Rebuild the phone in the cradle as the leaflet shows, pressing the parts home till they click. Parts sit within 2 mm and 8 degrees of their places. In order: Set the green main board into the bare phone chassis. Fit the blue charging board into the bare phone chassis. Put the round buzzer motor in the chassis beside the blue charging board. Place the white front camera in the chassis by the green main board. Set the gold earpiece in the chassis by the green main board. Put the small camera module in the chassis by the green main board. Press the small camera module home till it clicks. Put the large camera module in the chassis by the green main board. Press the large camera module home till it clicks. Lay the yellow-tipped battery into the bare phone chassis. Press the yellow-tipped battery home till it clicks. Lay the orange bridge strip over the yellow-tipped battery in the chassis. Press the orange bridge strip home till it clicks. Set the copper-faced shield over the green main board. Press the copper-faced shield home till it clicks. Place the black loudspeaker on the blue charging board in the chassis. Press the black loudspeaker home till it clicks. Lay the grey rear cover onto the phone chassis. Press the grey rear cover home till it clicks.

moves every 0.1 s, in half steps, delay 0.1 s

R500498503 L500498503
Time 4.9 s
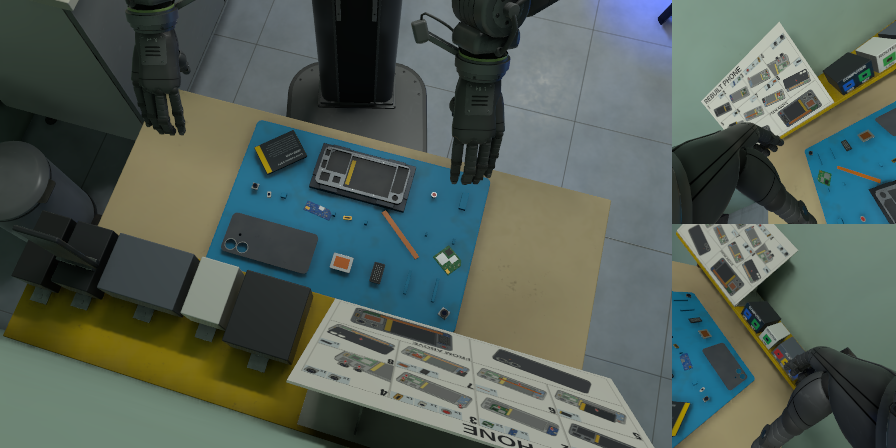C571 R437693370500600500497500400081t513490603i518589604m503590605r489590602l476588586e391635453 L535691350500600500503500600080t513510603i518411604m503410605r489410602l476412586e598647419

R498500503
R490502503501498498500
R476508505502494494500
R460518508504488488500
R443530513506482482500e433588523
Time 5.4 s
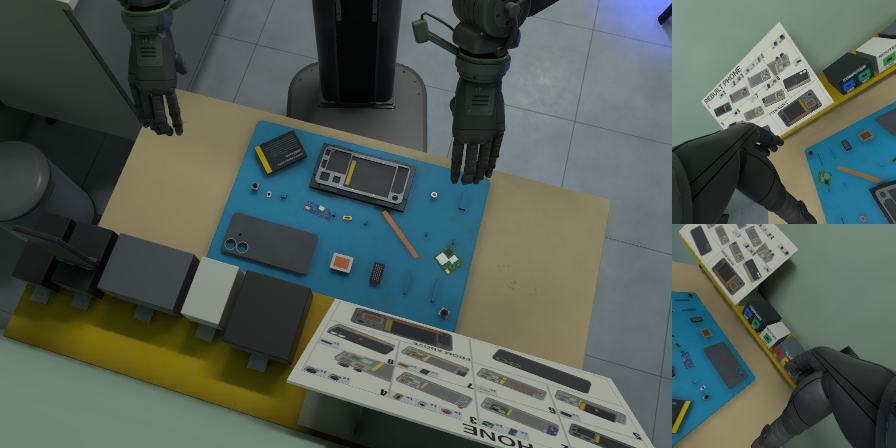C571 R435694371502600501499501400081t513490603i518589604m503590605r489590602l476588586e390636453 L535691350500600500503500600080t513510603i518411604m503410605r489410602l476412586e598647419

R431544519507476478500e423616531
R425558525506472472500e422642539
R427574529501468468500
R435586532494466464500
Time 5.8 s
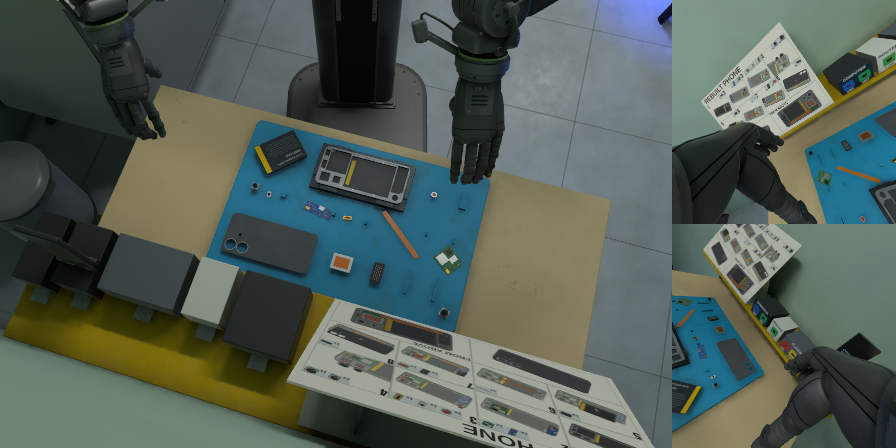C571 R424701373515599506513504401081t513490603i518589604m503590605r489590602l476588586e378653458 L535691350500600500503500600080t513510603i518411604m503410605r489410602l476412586e598647419

R448596534490464463500
R464598533484466464500 L503500502
R479596532480470466500
R493588530478474469500
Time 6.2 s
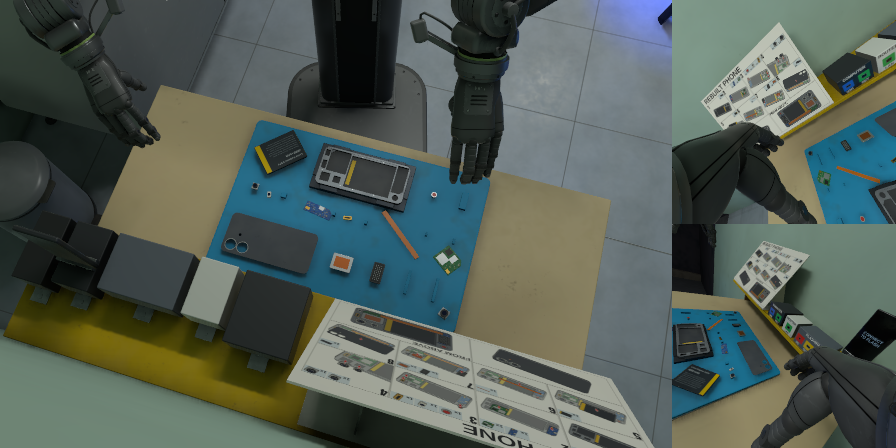C571 R416717378535594505532493405081t513490603i518589604m503590605r489590602l476588586e370683467 L535691350500600500503500600080t513510603i518411604m503410605r489410602l476412586e598647419

R501574526480480473500
R506556519483486480500
R506536512489492487500
hold
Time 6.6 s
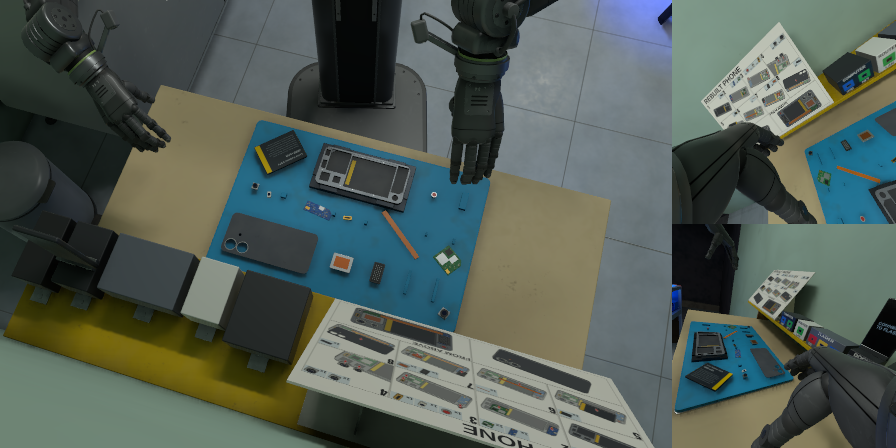C571 R416729382549587499540477411081t513490603i518589604m503590605r489590602l476588586e373705474 L535691350500600500503500600080t513510603i518411604m503410605r489410602l476412586e598647419

R504506505498498499500
hold
hold
hold
hold
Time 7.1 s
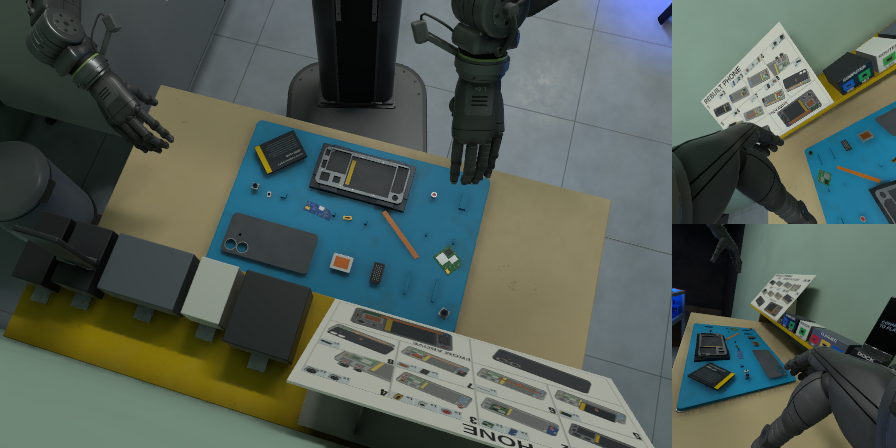C571 R416730382550587499540476412081t513490603i518589604m503590605r489590602l476588586e374708475 L535691350500600500503500600080t513510603i518411604m503410605r489410602l476412586e598647419

hold
R504496505
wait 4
B501504496
B506514486
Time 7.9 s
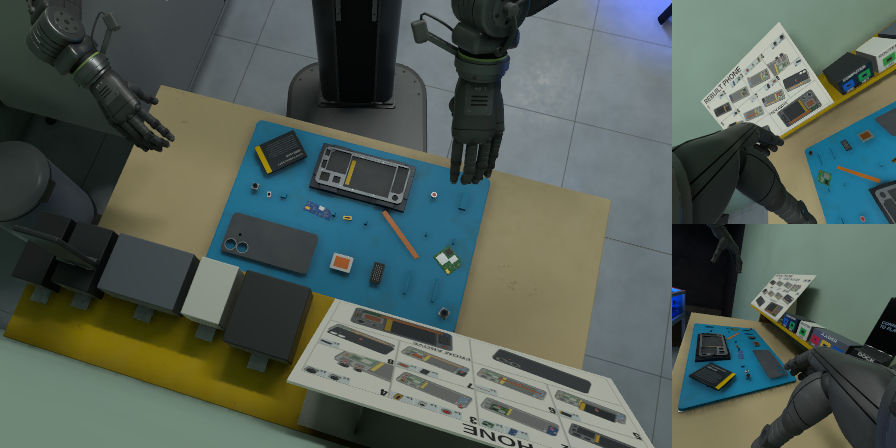C571 R416730382550587499540476412081t513490603i518589604m503590605r489590602l476588586e374708475 L535691350500600500503500600080t513510603i518411604m503410605r489410602l476412586e598647419

B513528471
B519541457
B523550448
B525554444
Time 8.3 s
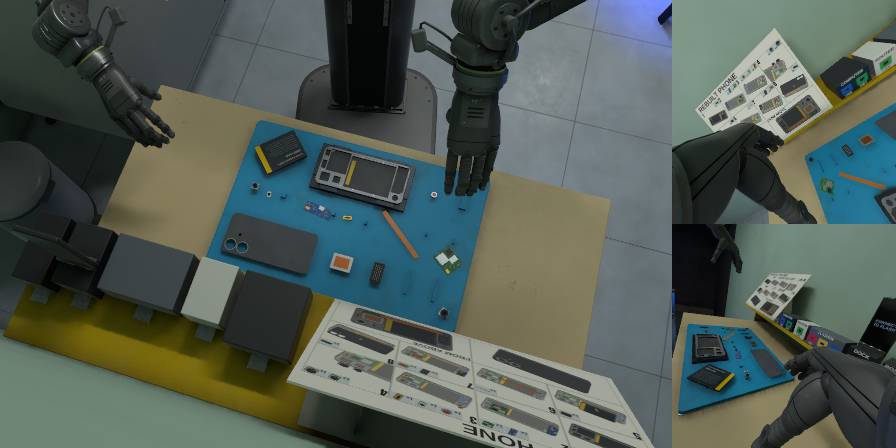C571 R418730385550587495534475409081t513490603i518589604m503590605r489590602l476588586e383708479 L534691344501600500511500599080t513510603i518411604m503410605r489410602l476412586e603647407

B524551447
B520542455
B514530469
R492500507498500499500 B507515484
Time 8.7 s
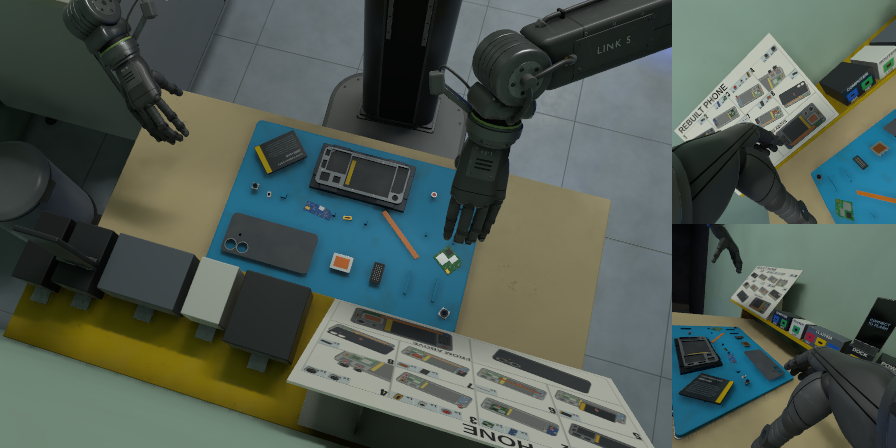C571 R425730386548587488520476405081t513490603i518589604m503590605r489590602l476588586e403708486 L534692328500600501525500597080t513510603i518411604m503410605r489410602l476412586e609647382

hold
hold
hold
hold
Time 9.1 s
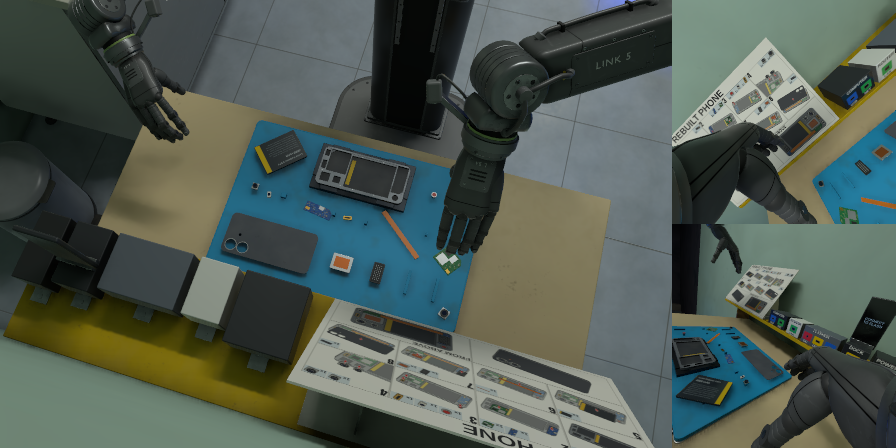C571 R425730387548587486517475405081t513490603i518589604m503590605r489590602l476588586e407708487 L532691326500600500528500596080t513510603i518411604m503410605r489410602l476412586e610647377

hold
hold
hold
hold
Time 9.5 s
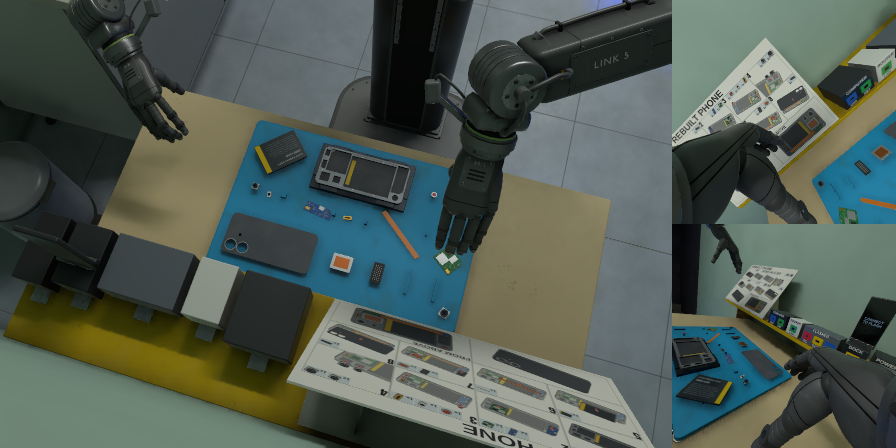C571 R425730386548587486518475405081t513490603i518589604m503590605r489590602l476588586e407708487 L532691326500600500528500596080t513510603i518411604m503410605r489410602l476412586e610647377

hold
hold
hold
hold
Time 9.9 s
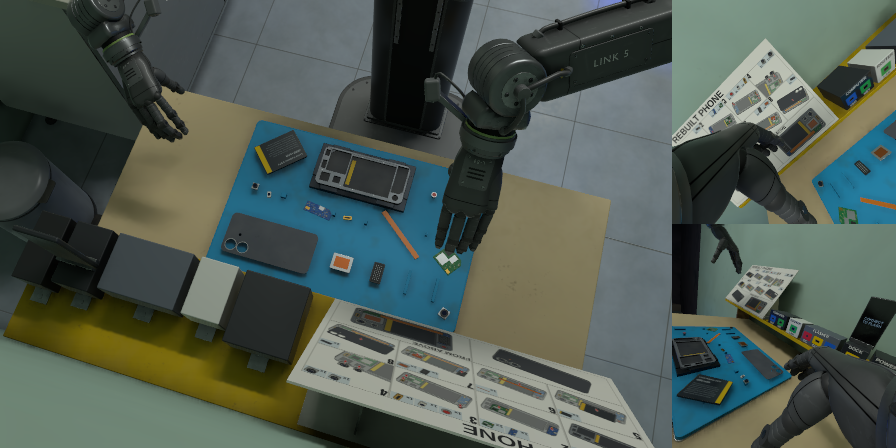C571 R425730387548587486517475405081t513490603i518589604m503590605r489590602l476588586e407708487 L532691326500600500528500596080t513510603i518411604m503410605r489410602l476412586e610647377

Lm500503500
Li498500500m500520498r500513501l500504502
Li496500500m501543483r500537494l502524506
Li496500500m502548463r502553471l505549493
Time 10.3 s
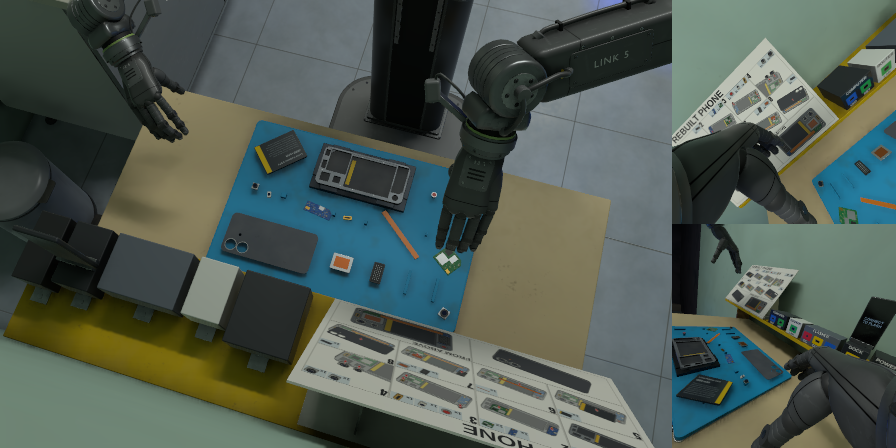C571 R425730387548587486518475405081t513490603i518589604m503590605r489590602l476588586e407708487 L532691326500600500528500596080t513510603i517411604m503422605r489417603l476415587e610647377

Li497500500m501531462r502542456l506551470
Lm501512475r502521463l504531460
Ll501509469
Lm500501496l500500489
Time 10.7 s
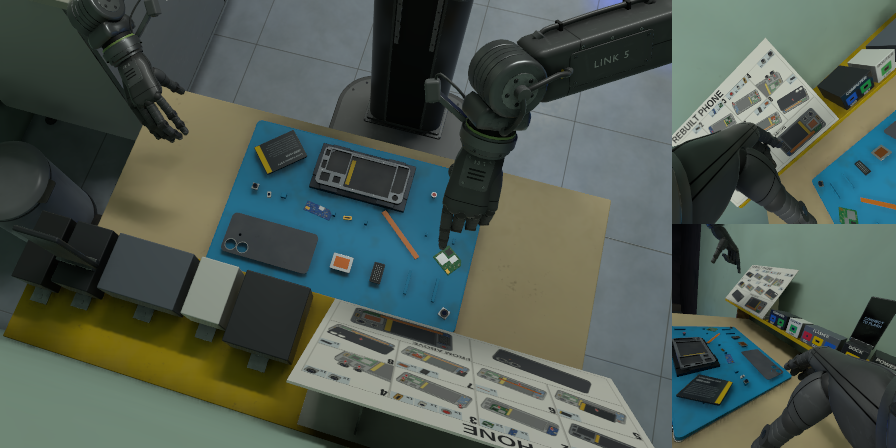C571 R425730387548587486517475405081t513490603i518589604m503590605r489590602l476588586e407708487 L532691326500600500528500596061t513510603i513411604m505462566r491466561l482468558e610647377

Lt500499500i500501500r500500495l500499496
L503510502500512500500t500493501i500507501
L508526503500530500500t500490499i499511496
L512552504500556500500t500487494i500515489r500500499
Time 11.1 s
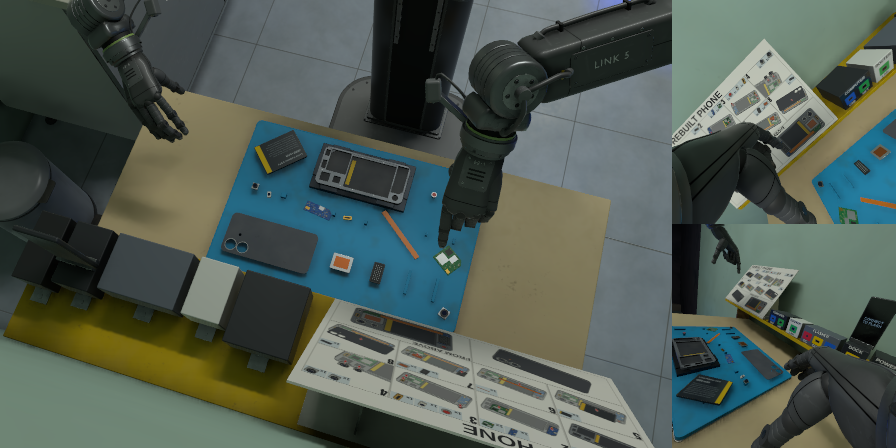C571 R425730387548587486517475405081t513490603i518589604m503590605r489590602l476588586e407708487 L532692326500600500531500595055t513507604i513416605m505463563r491466556l482467550e610647377

L515574503500580500500t500487488i500512487
L516592505502598501500t500488493i500505498m500500499e548578493
L519600504500610503500t500501498i500499500e537582490
L519604504500614503500t500500497i500501498
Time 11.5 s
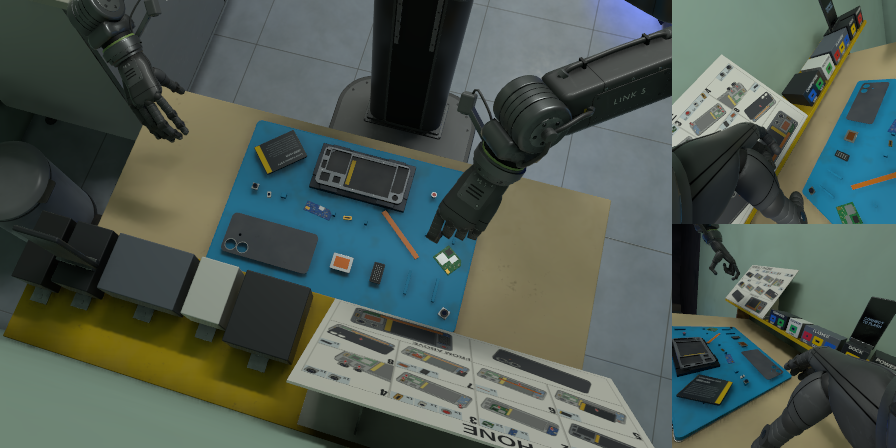C571 R425730387548587486517475405081t513490603i518589604m503590605r489590602l476588586e407708487 L534704327501600501569498572032t513491595i513429596m505463563r491466555l482467550e617657376

L519606504500616503500t500498498i500502499
L516608505499618502500t500488497i501510499m500500498r500499498l501500498
L516608505499618502500t500500498i500500498m500501500r500499500l501500500
L518608506499618502500t500500499i500500499
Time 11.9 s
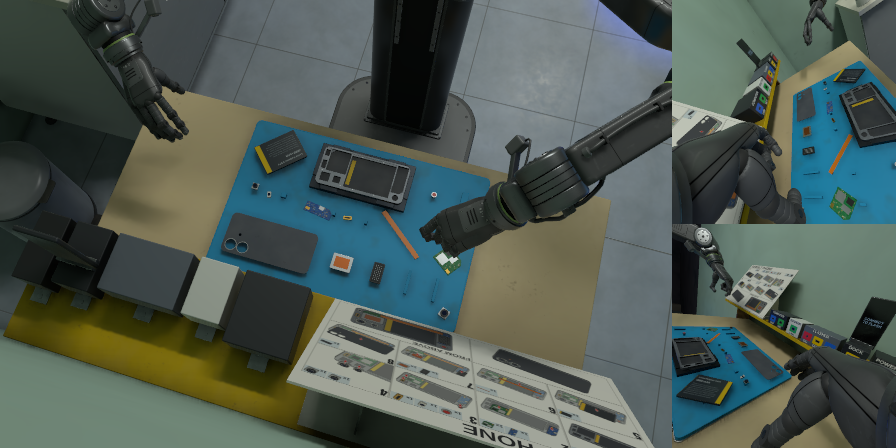C571 R425730387548587486517475405081t513490603i518589604m503590605r489590602l476588586e407708487 L537722327501600501599498514026t513487593i513434595m505463561r491466555l482467549e619671373

L518606506500618503500t500495499i501505497m500500499r500500499l500500499e432570460
L518608506500618503500t500502498i500498498m500500501r500501501l500500501e416560459
L515608506500616503500t500498499i500502499m501500500r500501500l500500499e404544462
L512608507499596502500t500505498i499495499m500500501r500500501l500500501e406538466
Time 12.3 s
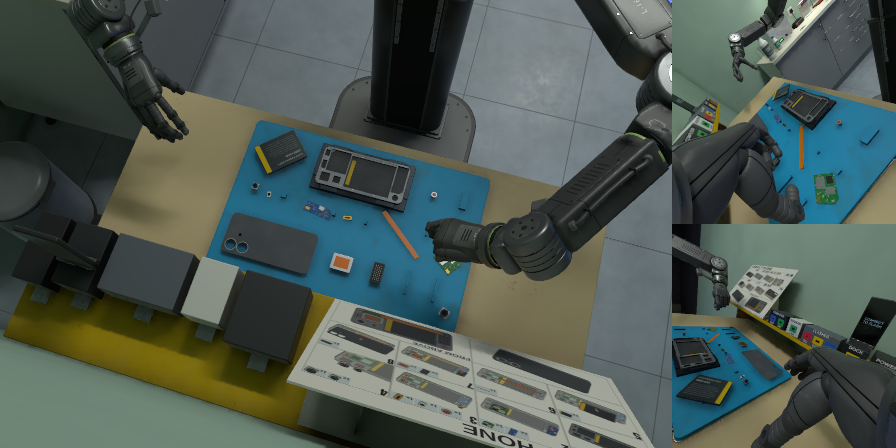C571 R425730387548587486517475405081t513490603i518589604m503590605r489590602l476588586e407708487 L540740328501600501586500449025t513487592i514435592m505464562r492466555l482467549e610684367

L509604504499570502500i499497500e420534477
L508586503497540500500t500503500e445528487
L506564502498520499500
L503538502
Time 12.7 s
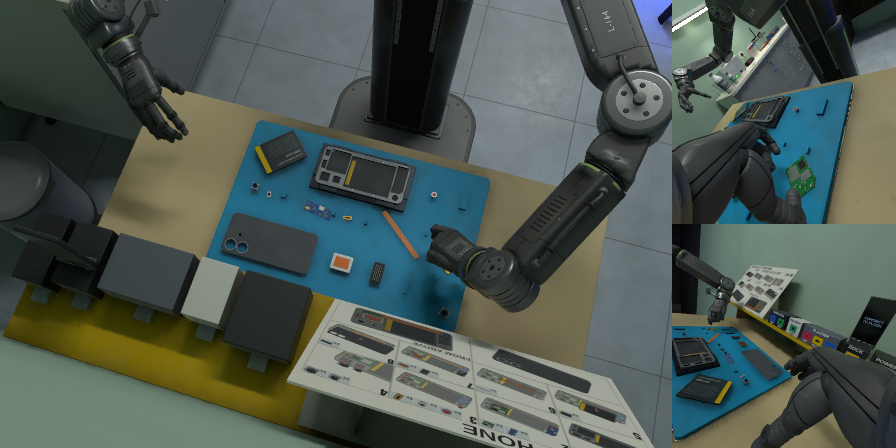C571 R425730387548587486517475405081t513490603i518589604m503590605r489590602l476588586e407709487 L541757328500600501560501420030t513490591i513431592m505464562r492466555l482467550e597690362

L503524502
hold
L502504501
hold
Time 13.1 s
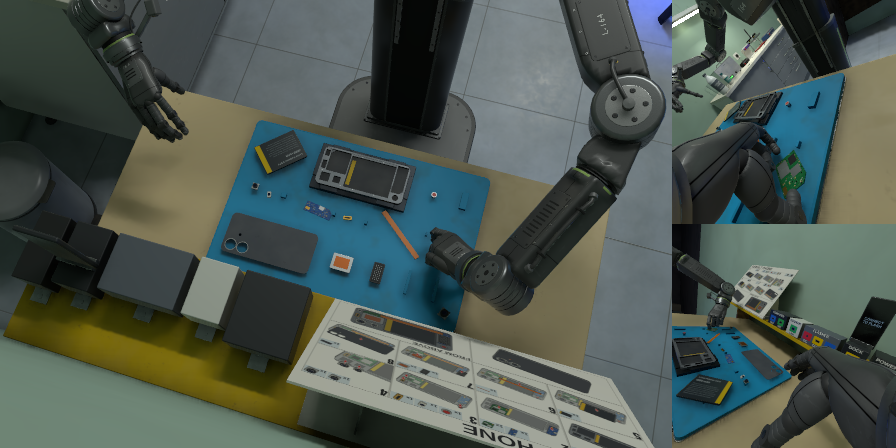C571 R425730387548587486517475405081t513490603i518589604m503590605r489590602l476588586e407708487 L541761328500600501559500419031t513491591i513431592m505464562r492466555l482467550e595692362

hold
hold
hold
hold
L503498502
hold
hold
L502498504
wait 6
L500508503
L500516503
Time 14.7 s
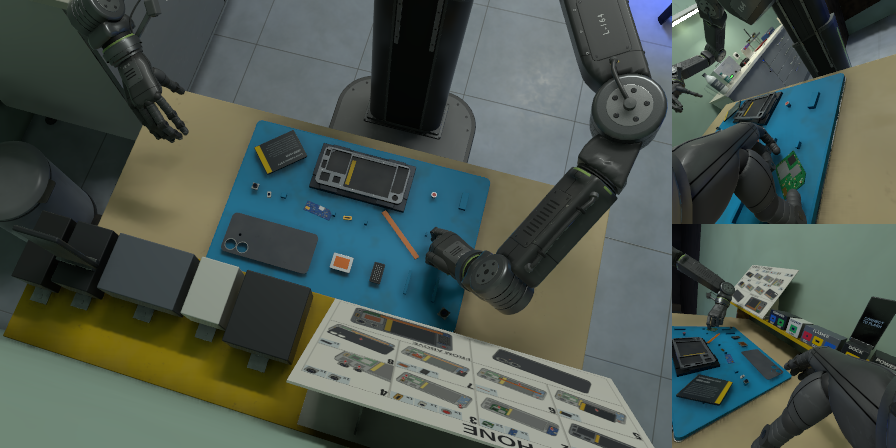C571 R425730387548587486518475405081t513490603i518589604m503590605r489590602l476588586e407708487 L541761329501600500559500419031t513491591i513431592m505464562r492466555l482467550e595692362

L500516503
hold
L502502501
L502502501t499500500
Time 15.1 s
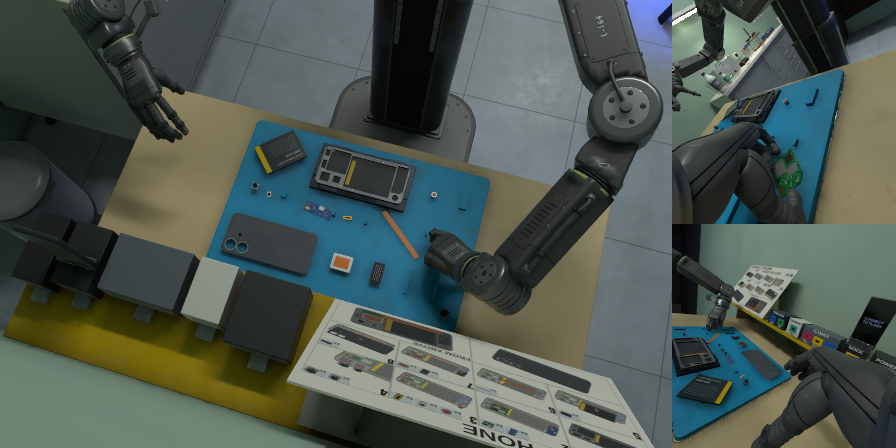C571 R425730387548587486518475405081t513490603i518589604m503590605r489590602l476588586e407708487 L541763329501600500559500419031t513491591i513431592m505464562r492466555l482467550e594693362

hold
Lt498500500
Lt500496499i501504500
hold
Li501505500
Lt501495500i501505500
Li500505500
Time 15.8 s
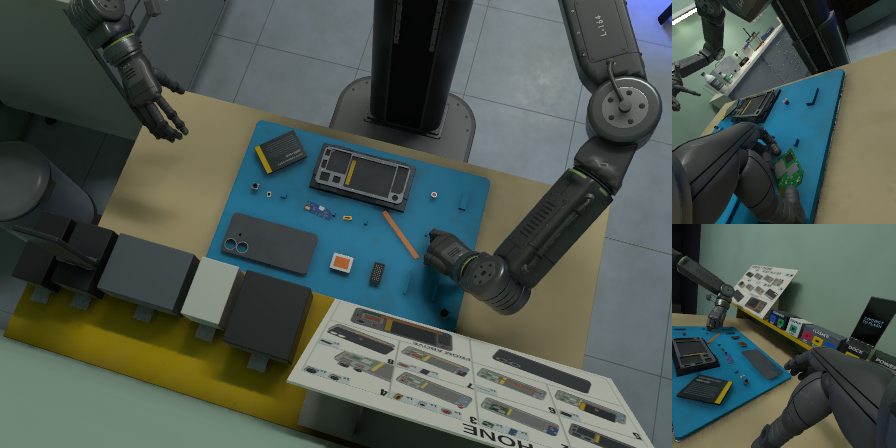C571 R425730387548587486517475405081t513490603i518589604m503590605r489590602l476588586e407708487 L541763329500600500559500419026t513487590i513433591m505464562r492466555l482467550e594694362

Li500505500
Lt500502500i500501500
Lt500499499i501504499m500500499r500500498l500500499
L502496501m500500497l501500498
L502488501t500497499r500500497
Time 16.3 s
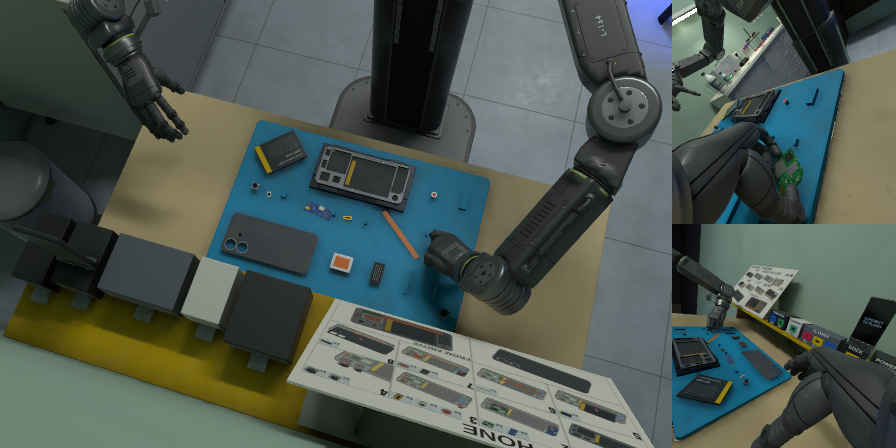C571 R425730387548587486517475405081t513490603i518589604m503590605r489590602l476588586e407708487 L541763329500600500559500419023t513486590i514436591m505464562r492466555l482467550e594694362

L503476502t500497500m500500497l501500498
L503462502m500500497r500500498l500500498
L496448509500490500500i500504499r500500498l500500498
L483438520498476499500m500500498r500500498e532456506
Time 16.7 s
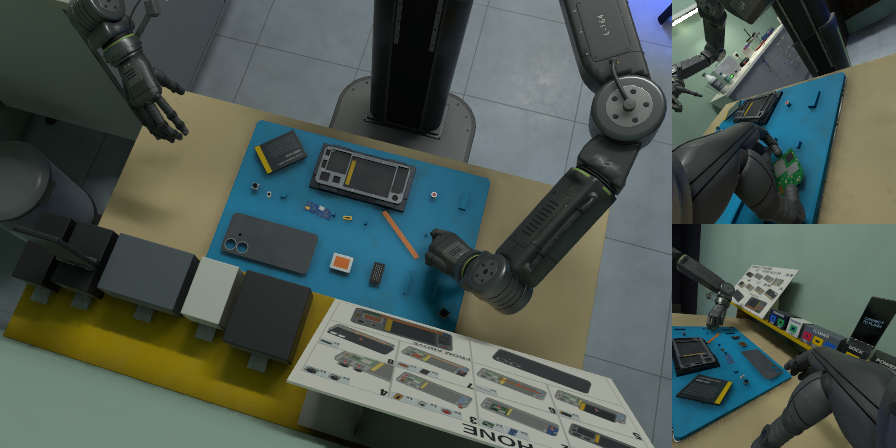C571 R425730387548587486518475405081t513490603i518589604m503590605r489590602l476588586e407708487 L541760329501600500559500419023t513486591i514436591m505463558r492466552l482467547e595692362

L464444538498452496500
L446462557496426492500
L431482571494406491500r500499499l500499499
L422494579491396491500e531440512
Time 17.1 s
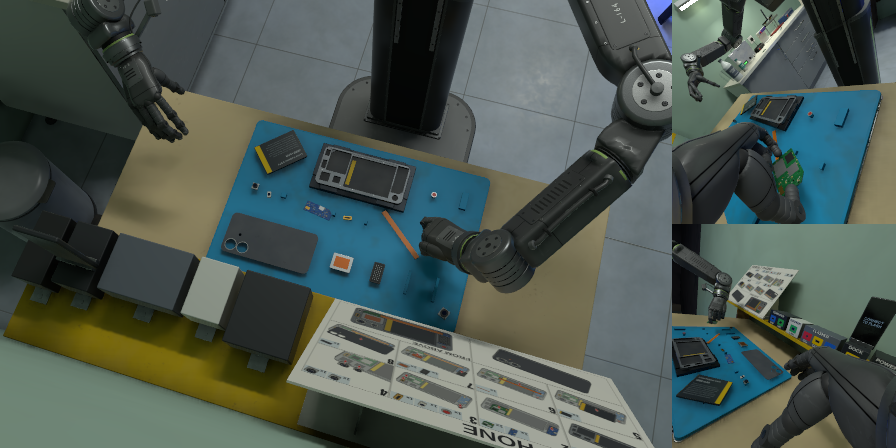C571 R425730387548587486518475405081t513490603i518589604m503590605r489590602l476588586e407707487 L536752333503600499575497434023t513486591i514436591m505463556r492466551l482467546e602685364

L425498576491400496500e502422507
L432498569491412499500e467406501
L442496559491424499500e436394500
L451496553491432499500e419396503
